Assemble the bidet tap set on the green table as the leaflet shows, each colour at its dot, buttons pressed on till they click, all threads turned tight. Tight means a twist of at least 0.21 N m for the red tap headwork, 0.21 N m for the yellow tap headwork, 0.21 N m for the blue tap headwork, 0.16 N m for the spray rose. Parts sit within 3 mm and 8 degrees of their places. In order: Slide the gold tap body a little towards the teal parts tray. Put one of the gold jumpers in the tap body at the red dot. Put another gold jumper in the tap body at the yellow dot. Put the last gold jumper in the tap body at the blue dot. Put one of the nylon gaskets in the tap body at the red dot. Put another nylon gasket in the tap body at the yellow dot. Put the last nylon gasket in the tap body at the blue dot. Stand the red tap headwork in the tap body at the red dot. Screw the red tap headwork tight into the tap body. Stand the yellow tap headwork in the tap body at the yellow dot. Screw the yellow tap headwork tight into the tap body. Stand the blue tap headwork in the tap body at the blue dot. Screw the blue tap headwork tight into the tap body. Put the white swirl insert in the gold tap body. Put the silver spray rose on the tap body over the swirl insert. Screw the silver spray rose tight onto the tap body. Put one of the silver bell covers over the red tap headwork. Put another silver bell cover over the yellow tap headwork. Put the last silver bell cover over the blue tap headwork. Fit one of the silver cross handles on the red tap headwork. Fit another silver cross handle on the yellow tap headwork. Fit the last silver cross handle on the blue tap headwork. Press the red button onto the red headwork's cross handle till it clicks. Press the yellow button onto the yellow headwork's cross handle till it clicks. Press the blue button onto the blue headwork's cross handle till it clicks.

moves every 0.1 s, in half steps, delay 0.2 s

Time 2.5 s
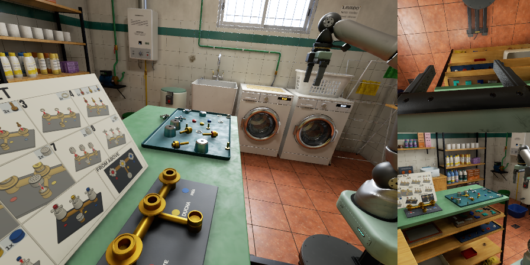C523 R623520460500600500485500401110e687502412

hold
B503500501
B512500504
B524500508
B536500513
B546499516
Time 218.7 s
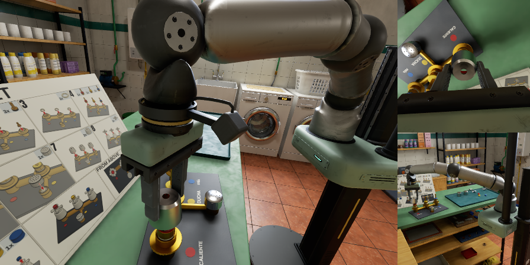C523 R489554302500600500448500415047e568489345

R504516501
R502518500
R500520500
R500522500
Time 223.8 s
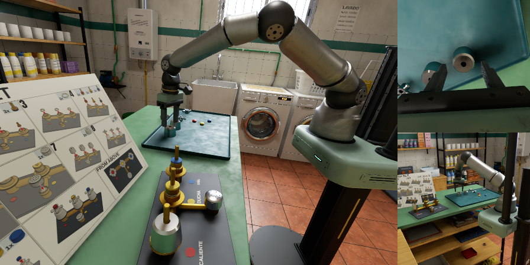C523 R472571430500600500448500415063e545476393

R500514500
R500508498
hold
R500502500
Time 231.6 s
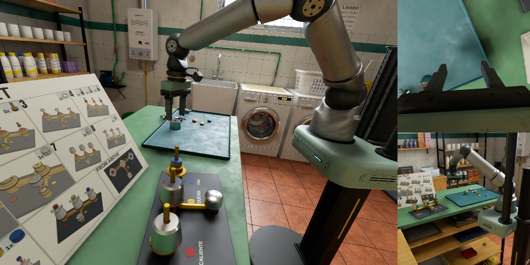C523 R479556415501600500448500415063e555465385

R488532616e462530567
R489530600e469530559
R491528579
R496528550
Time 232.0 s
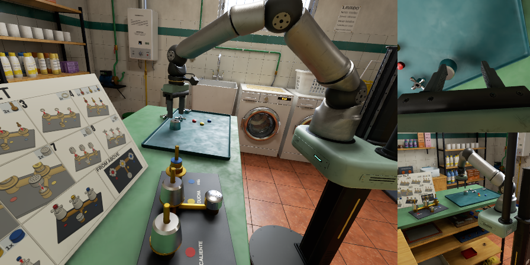C523 R476563441501600500448500415063e547472399

R497526527
R498516511
hold
hold
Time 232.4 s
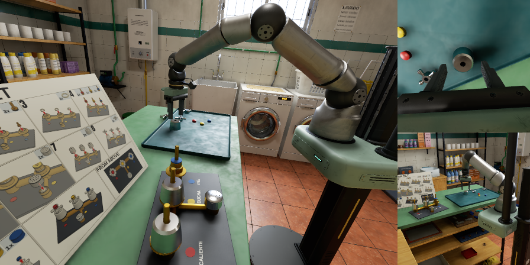C523 R475569451501600500448500415063e544476404

R502500500
hold
R500502500
R500516500
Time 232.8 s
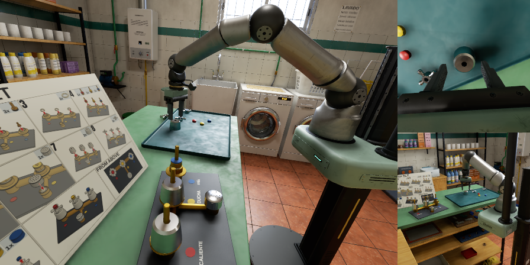C523 R475569451500600500448500415063e544475404

R500530500
R500530500
R500524500
R500514500
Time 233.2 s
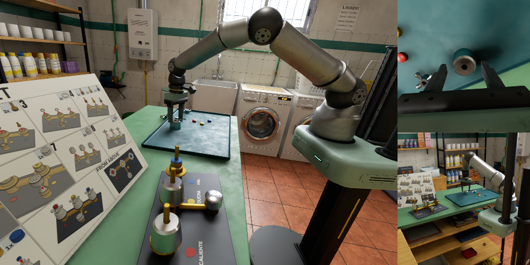C523 R475574451501600500448500415063e543478404

R500508500
R500504500
hold
R500500500500500500460
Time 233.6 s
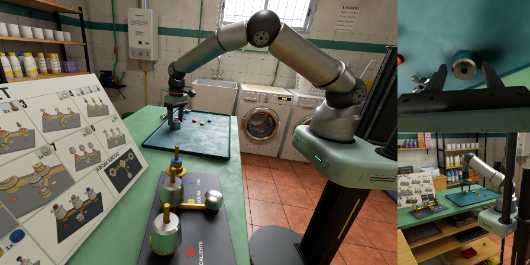C523 R475576451500600500448500415063e542479405

R500500500500500500460
R500500500500500500460
R500500500500500500490
R500500500500500500490
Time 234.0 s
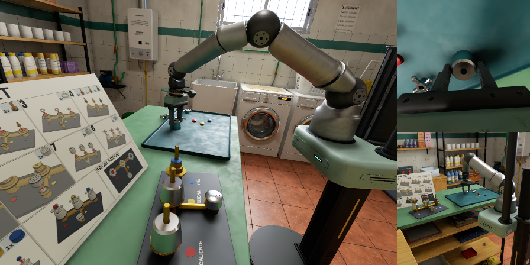C523 R475577451501600500448500415047e542479405

R500500500500500500490
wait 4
R502480481
R506458456
R509448423e530460445
R513450400e537460431
R512450387e541462431
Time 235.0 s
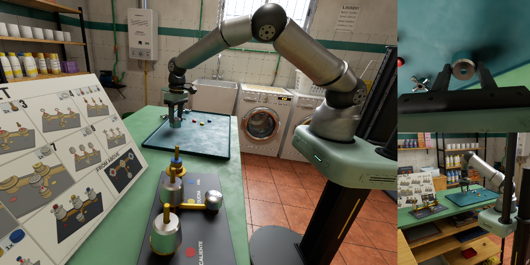C523 R476569441500600500448500415047e546473398

R514450387e544464436
R512450387e545466440
R514450385e546470444
R514452385e547474448
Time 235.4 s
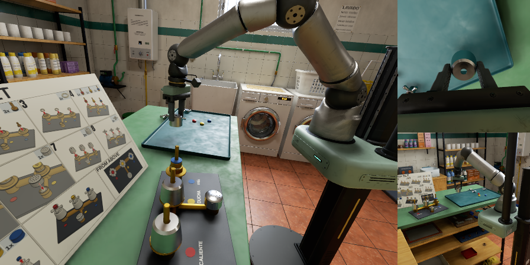C523 R479558417500600500448500415047e556465383

R514452387e544480453
R512452386
R514452383
R514456383
